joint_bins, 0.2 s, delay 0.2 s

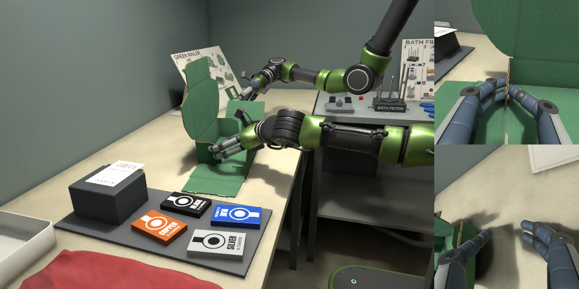R joints 26 14 84 76 -93 63, 626 -271 70, 57 41 -71, 6 -88 -46, 47, tips 0 -33 145, 12 32 147, -12 32 147. L joints -9 -12 105 51 -36 51, 583 117 52, 90 7 -43, 7 -100 -2, 0, tips 0 8 143, 12 -6 146, -12 -6 144. Torso joints 605. Base. Camera 294 880 393, 32 -87 -37, -94 -33 -4

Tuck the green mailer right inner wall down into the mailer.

119 125 140 129 133 144 96 128 128 128 128 128 128 128 128 128 128 128 128 128 128 128 0 128 128 128 128 128 128 128 128 128 128 128 128 128
